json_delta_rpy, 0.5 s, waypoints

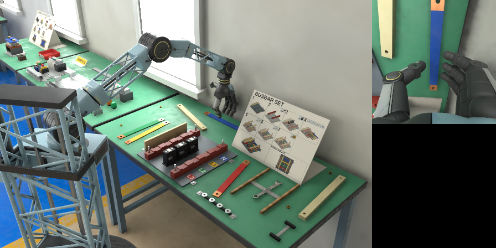R 744 -538 62, 0 1 -100, 81 -59 -1, 38, tips 0 -32 176, 30 30 178, 0 30 178, -30 29 178. Base. Camera -1123 -823 1066, 84 23 -49, 24 -97 -4

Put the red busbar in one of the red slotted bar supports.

{"arm": {"position": {"x": 2.6, "y": 1.7, "z": -40.5}, "rotation": {"roll": -0.3, "pitch": 0.1, "yaw": 0.3}, "thumb": {"thumb_x": 0.0, "thumb_y": -0.4, "thumb_z": 0.0}, "index": {"index_x": 0.0, "index_y": -0.1, "index_z": 0.0}, "middle": {"middle_x": 0.0, "middle_y": -0.2, "middle_z": 0.0}, "ring": {"ring_x": 0.0, "ring_y": 0.5, "ring_z": -0.1}}}
